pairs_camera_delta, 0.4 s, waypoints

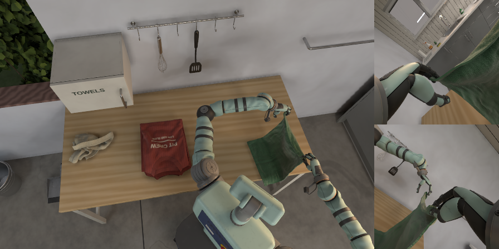R 579 169 1286, -21 -28 94, -1 -96 -29, 0, tips 14 37 102, 17 48 105, 2 44 103. L 510 -52 1407, 25 41 88, -96 25 15, 46, tips 13 -10 105, 17 -68 105, 3 -68 105. Base. Camera 2335, 0 -46 -89

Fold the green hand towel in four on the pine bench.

R: position x=-1 y=+0 z=-1 thumb thumb_x=+4 thumb_y=+29 thumb_z=-18 index index_x=-1 index_y=-24 index_z=-13 middle middle_x=+1 middle_y=-6 middle_z=-4 | L: position x=-1 y=+0 z=-1 grip=+1 thumb thumb_x=+0 thumb_y=+0 thumb_z=+0 index index_x=+0 index_y=-1 index_z=+1 middle middle_x=+1 middle_y=+0 middle_z=+0 | base forward=+0 left=+0 turn_left=+0.0
